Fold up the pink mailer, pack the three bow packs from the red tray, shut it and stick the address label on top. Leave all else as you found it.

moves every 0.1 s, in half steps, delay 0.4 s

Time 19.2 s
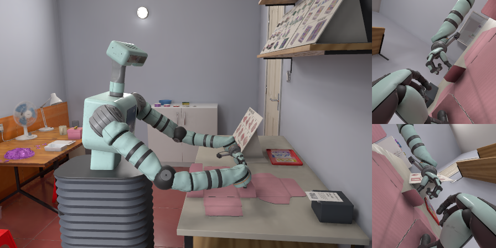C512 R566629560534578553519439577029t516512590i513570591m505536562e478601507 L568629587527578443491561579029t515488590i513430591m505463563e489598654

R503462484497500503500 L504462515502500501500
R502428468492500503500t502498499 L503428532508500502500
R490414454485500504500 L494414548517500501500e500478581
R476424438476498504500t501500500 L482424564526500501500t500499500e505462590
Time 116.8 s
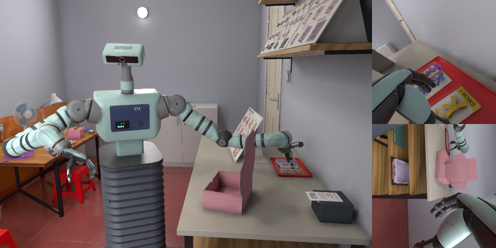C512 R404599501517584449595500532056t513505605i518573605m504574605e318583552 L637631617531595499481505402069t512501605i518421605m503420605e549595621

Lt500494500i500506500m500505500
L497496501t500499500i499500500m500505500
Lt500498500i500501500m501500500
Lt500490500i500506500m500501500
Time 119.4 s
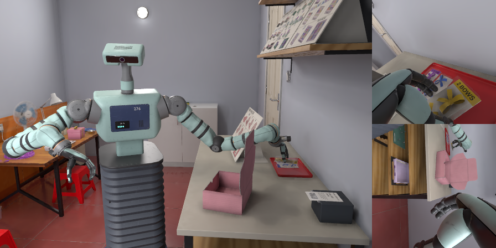C512 R404599501517584449595500532056t513505605i518573605m504574605e318583552 L627622615530595490452506412051t512494604i518431605m503431605e541605631

L437476484500552504500e471508548
L433476478500550504500e475506539
L432476471497550505500e479504532
L429478467498552508500
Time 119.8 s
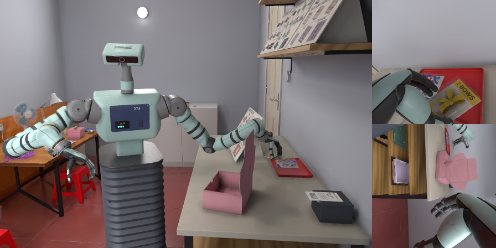C512 R404599501517584449595500532056t513505605i518573605m504574605e318583552 L613616613522595478419505441051t512494604i518431605m503431605e531611648

L427478467498552508500
L427478467498552508500
L427476467498552508500
L426476464498550508500
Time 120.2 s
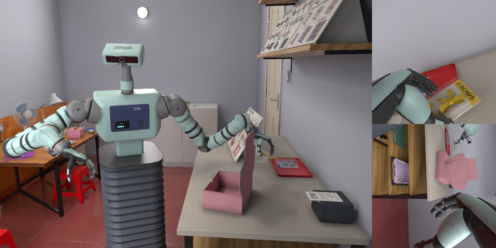C512 R404599501517584449595500532056t513505605i518573605m504574605e318583552 L598611607509596472403503476051t512494604i518431605m503431605e526612656

L430480461499548506500
L432482456497544505500
L436490442497534503500
L441500427497520501500e510510465
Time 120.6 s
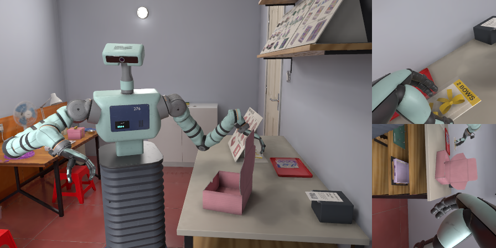C512 R404599501517584449595500532056t513505605i518573605m504574605e318583552 L581607599494596472401498514051t512494604i518431605m503431605e525611661

L445508413498510499500e509520442
L448514408497504497500
L450514407495500496500
L451514405495500496500
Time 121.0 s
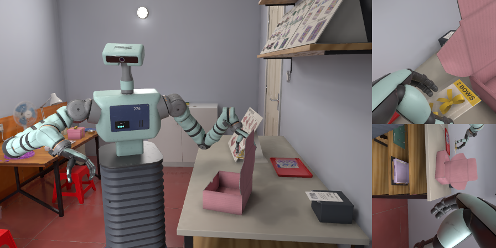C512 R404599501517584449595500532056t513505605i518573605m504574605e318583552 L569605588486595473407497537051t512494604i518431605m503431605e527610661

L451514405495500496500
L450516407497500497500
L454520413498500495500
L460528424
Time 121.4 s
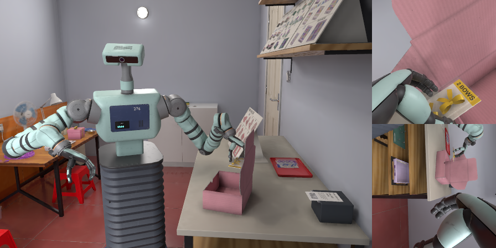C512 R404599501517584449595500532056t513505605i518573605m504574605e318583552 L557609567489595472408500539051t512494604i518431605m503431605e528614647

L476550456496500498500
L492572488
L501580503
L502576505e500498539
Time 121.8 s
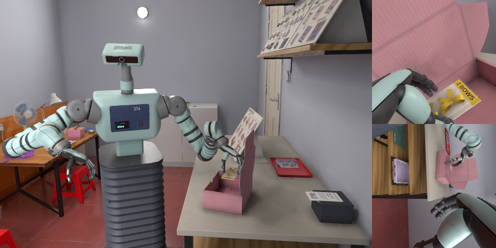C512 R404599501517584449595500532056t513505605i518573605m504574605e318583552 L547614547492595471408504539051t512494604i518431605m503431605e526617630

L501560503e503498528
L501542503e499500517
L501522503e498500508
hold
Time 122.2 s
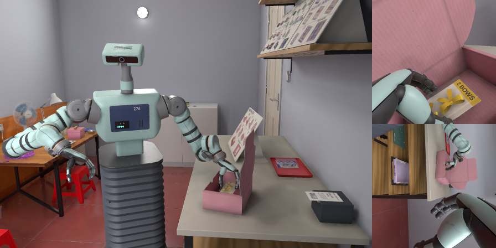C512 R404599501517584449595500532056t513505605i518573605m504574605e318583552 L545630543493595470408505538051t512494604i518431605m503431605e524619633

hold
hold
hold
hold
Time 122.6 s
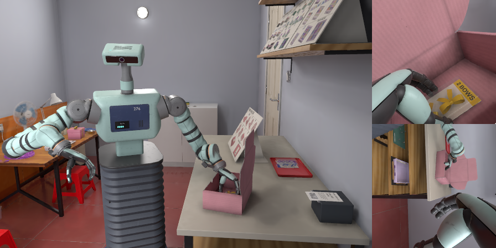C512 R404599500517584449595500532056t513505605i518573605m504574605e318583552 L545638543493595470408505539051t512494604i518431605m503431605e524618637

hold
L502498501
hold
L501496503
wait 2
Lt501489500i500507500m500503500
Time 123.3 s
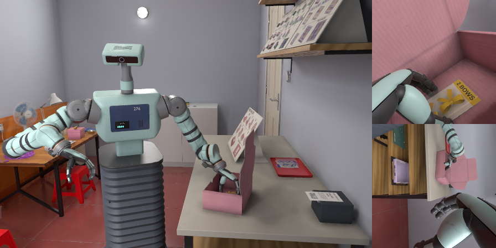C512 R404599501517584449595500532056t513505605i518573605m504574605e318583552 L545638543493595470408505539051t512494604i518431605m503431605e524618638

Lt499500500i500501500m500501500
Lt500501500i500499500m500499500
Lt500501500i500498500m500498500
Lt500501500i500498500m500497500
Lt500502500i500497500m500497500
Lt500507500i500491500m500491500
Lt501505500i500491500
hold
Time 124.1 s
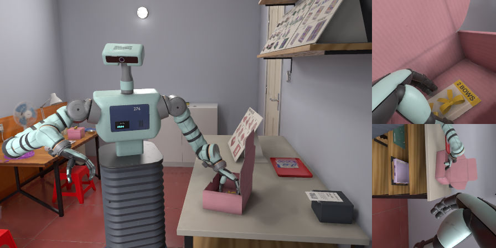C512 R404599501517584449595500532056t513505605i518573605m504574605e318583552 L545638543492595470408505539055t512497604i518429605m503429605e524618638

hold
hold
hold
hold
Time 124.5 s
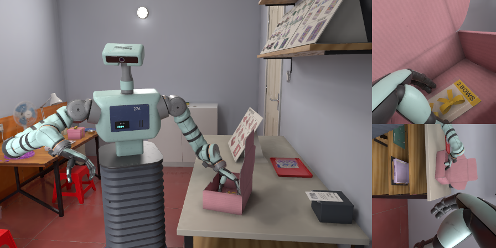C512 R404599501517584449595500532056t513505605i518573605m504574605e318583552 L545638543492595470408505539069t512502604i518420606m503421605e524618638

hold
L499474502
L499434502
L501406503e507498461
L501398503e508496449
L510414522e507496466
L527438556503500503500e509494509
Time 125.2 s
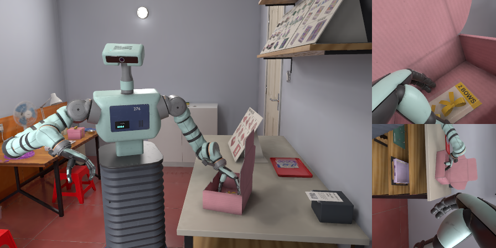C512 R404599501517584449595500532056t513505605i518573605m504574605e318583552 L545634543492595470408505539070t513502604i518419605m503420605e524618637

L542458590503500508500e513490548
L551470609503500508500
L553476615505500509500
L554478613505500509500
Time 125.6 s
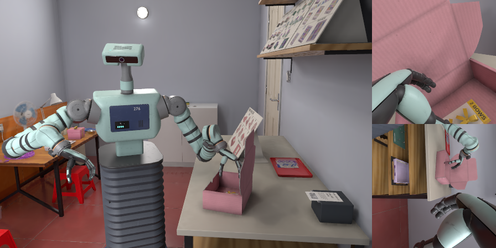C512 R404599500517584449595500532056t513505605i518573605m504574605e318583552 L548613549491595470408504539070t513502604i518419605m503420605e526618631

L555478611506500507500
L556478609504498506500e500474572
L558486599503488503500e493482554
L564496580504476502500e490492531
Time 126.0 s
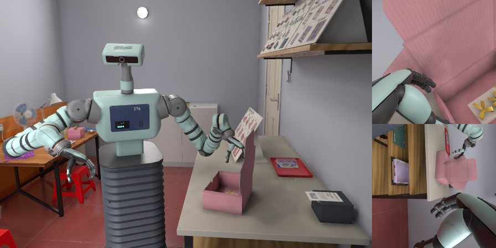C512 R404599501517584449595500532056t513505605i518573605m504574605e318583552 L558608570486595472408498539070t513502604i518419605m503420605e528615644

L569506560503464497500e492502507
L573514547503454495500e492510490
L574518540502450492500e494514480
L575518539502448490500
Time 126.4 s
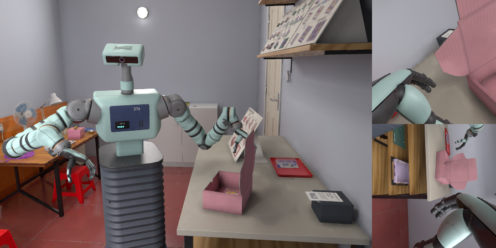C512 R404599501517584449595500532056t513505605i518573605m504574605e318583552 L571605592484595473406493533070t513502604i518419605m503420605e527610660

L576520537502446490500
L576520537501446489500
L574518536501448489500
L573518538502448492500
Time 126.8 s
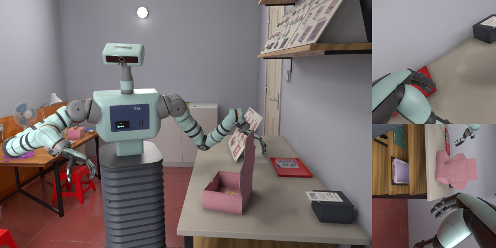C512 R404599501517584449595500532056t513505605i518573605m504574605e319583552 L587609602496596471400496500070t513502604i518419605m503420605e526611659

L571520537502446492500
L566520534503446495500e527490466
L561520535502448496500
L558520536502448496500
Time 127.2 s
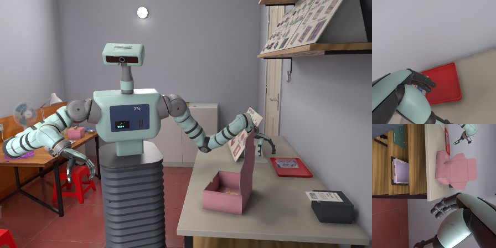C512 R404599501517584449595500532056t513505605i518573605m504574605e318583552 L605613610513595473408502461070t513502604i518419605m503420605e528612654

L556522537502446496500
L557520535501446498500
L557520535501446498500
L557520535503448499500e553446456
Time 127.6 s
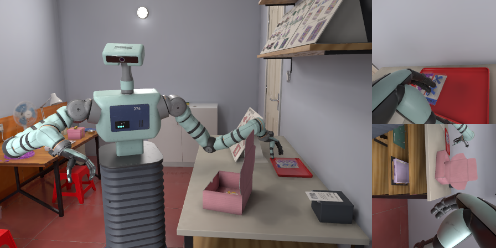C512 R404599501517584449595500532056t513505605i518573605m504574605e318583552 L620619618524595481430504429070t513502604i518419605m503420605e534610646

L550526530503454499500
L539532525502464496500
L523536517502476496500
L507536510
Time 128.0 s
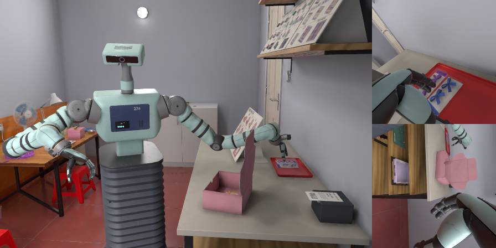C512 R404599501517584449595500532056t513505605i518573605m504574605e318583552 L633624626529595493464504407070t513502604i518419605m503420605e542604635

L498526504
L498510499
L497502492
L498500481
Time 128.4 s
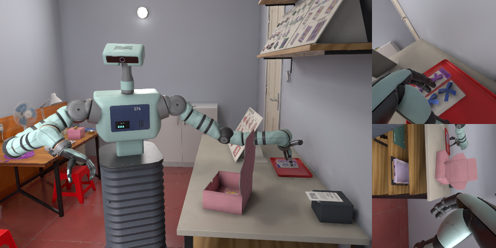C512 R404599501517584449595500532056t513505605i518573605m504574605e318583552 L640632630531595501487505401070t513502604i518419605m503420605e551593627

L496500474m500502501
L495500473
L496500480
L498498490m500504500
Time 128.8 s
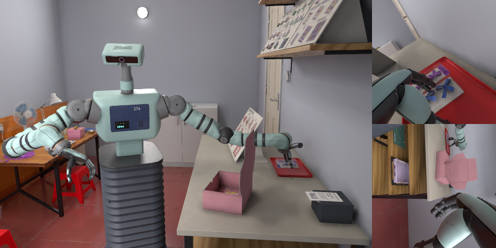C512 R404599501517584449595500532056t513505605i518573605m504574605e318583552 L640635629531595502487506401071t513502604i518419605m503418605e551592626

L498490504m500505500
L497476516
L494470532m500501500
L492476547m500499500
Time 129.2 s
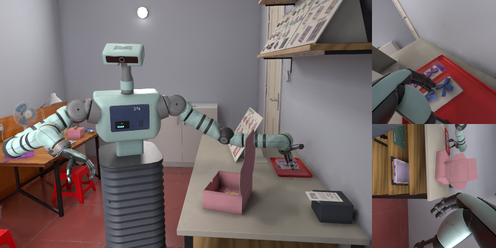C512 R404599501517584449595500532056t513505605i518573605m504574605e318583552 L639634624531595502487506401071t513502604i518419605m504418605e551592623

L493486543m500498500
hold
L497496505
hold
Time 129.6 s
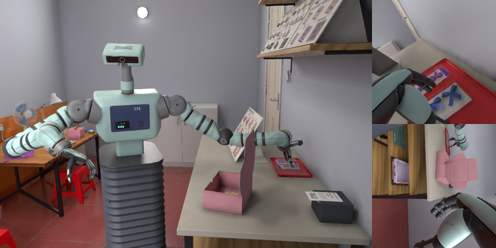C512 R404599501517584449595500532056t513505605i518573605m504574605e318583552 L639630629531595501487505401069t513502604i518419605m504421605e550594626

hold
hold
hold
L497496501
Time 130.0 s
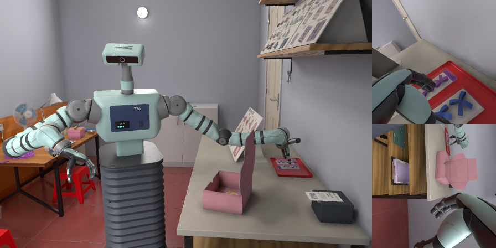C512 R404599501517584449595500532056t513505605i518573605m504574605e318583552 L638630633531595501487505401070t513502604i518419605m504419605e550595629

L496496500
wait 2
L498512499500498500500t500496500i500502500m500503500
L499528497t500494500i500505500m500505500
L500532496498498499500t500494500
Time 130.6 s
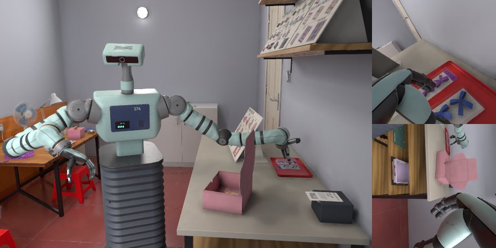C512 R404599501517584449595500532056t513505605i518573605m504574605e318583552 L638630633531595501487506401070t513502604i518419605m504419605e549596629

L500530496t500494500i500504500m500505500
L499516497t500494500i500505500m500505500
L498502499t499494500m500505500
Lt499495500i500505500m500505500
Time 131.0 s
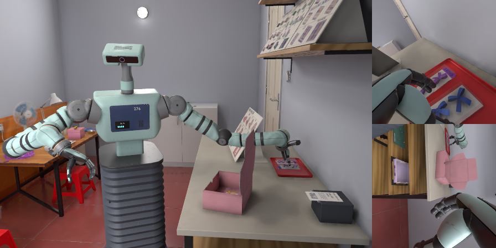C512 R404599501517584449595500532056t513505605i518573605m504574605e318583552 L638633632531595502488506401065t513499604i518422605m504422605e549595629

Lt500497500i500502500m500501500
Lt501489500i500506500m500503500
Lt501481498i499510499m500505499
Lt501479498i499512500m500506499
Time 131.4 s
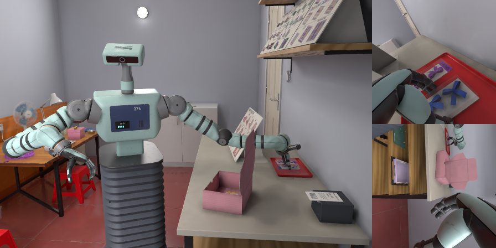C512 R404599501517584449595500532056t513505605i518573605m504574605e318583552 L638638632531595501488505401053t513493604i518427605m504427605e550595628

Lt501479497i500513499m500508499
Li500513499
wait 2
L497492501
L497474501
L497454501e505494504
L497446501e505492504
L498448504e505494498
L499468502e504496495
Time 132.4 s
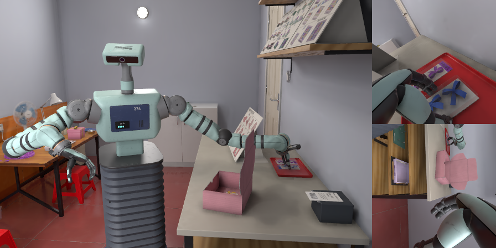C512 R404599501517584449595500532056t513505605i518573605m504574605e318583552 L638637631531595501488505401051t513491605i518428605m504428605e549595628

L498486499e503496497
L497496501e501498498
Le501500498
hold
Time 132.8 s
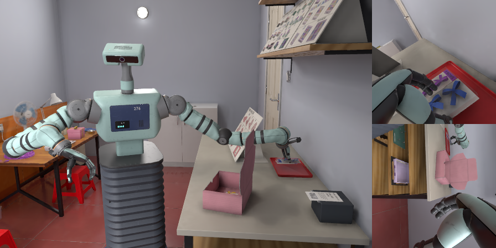C512 R404599501517584449595500532056t513505605i518573605m504574605e318583552 L638627632531595501488505401051t513491605i518428605m504428605e550594629

hold
L476486485500520500500
L454478470500542500500
L444474468500550500500
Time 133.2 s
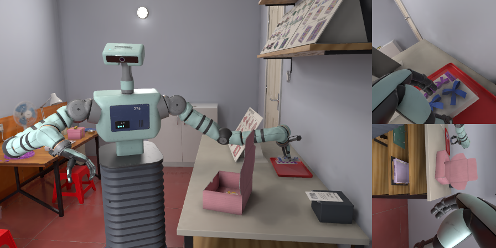C512 R404599501517584449595500532056t513505605i518573605m504574605e318583552 L638626632531595501488505401051t513491605i518428605m504428605e550594628

L444474468500552500500e454546547
L444476468500552500500e460534550
L447476467500552500500e465526543
L448476465499552502500e468518540
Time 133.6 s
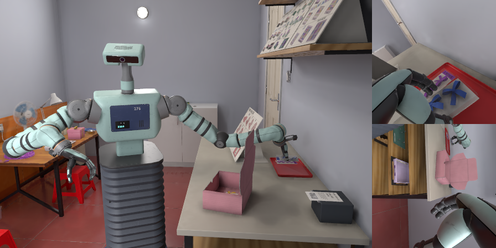C512 R404599501517584449595500532056t513505605i518573605m504574605e318583552 L634624628531595496473505404051t513491605i518428605m504428605e545601632

L448476465499550502500e473512540
L443476467499550502500
L438476467498552504500
L432478467499552506500
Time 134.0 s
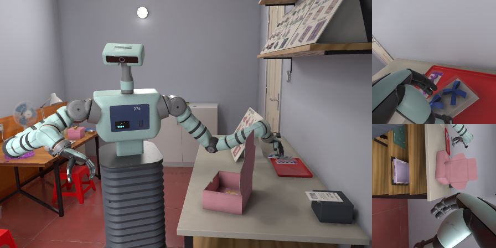C512 R404599501517584449595500532056t513505605i518573605m504574605e318583552 L622619620528595485438506422051t513491605i518428605m504428605e535610642

L430478466499552506500e481504531
L428478465498552508500e486500531
L427476467498552508500
L427476467498550508500
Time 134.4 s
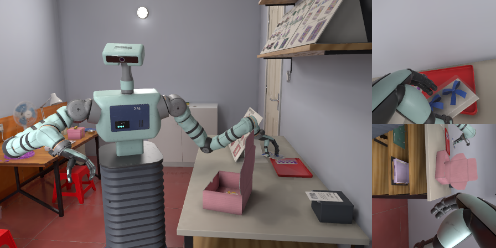C512 R404599501517584449595500532056t513505605i518573605m504574605e318583552 L607614611518595475411505455051t513491605i518428605m504428605e528613652

L428476465498552508500
L428478465499552506500
L427478462497550505500
L431484453497542505500
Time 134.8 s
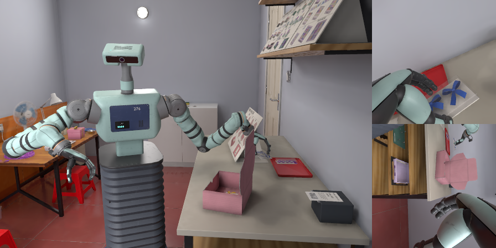C512 R404599501517584449595500532056t513505605i518573605m504574605e318583552 L593610604505596471401501487051t513491605i518428605m504428605e525613657

L437492440498530504500e512500483
L442502425497518501500e509512460
L446510411496508498500e506518443
L450514407497502497500e502522433
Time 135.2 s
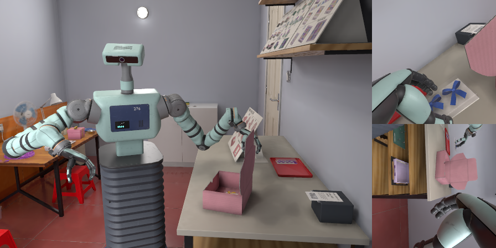C512 R404599501517584449595500532056t513505605i518573605m504574605e318583552 L576606596491596472403498525051t513491605i518428605m504428605e525611661

L450514407497500497500
L449514404495500496500
L451514405495500496500
L450514407496500494500
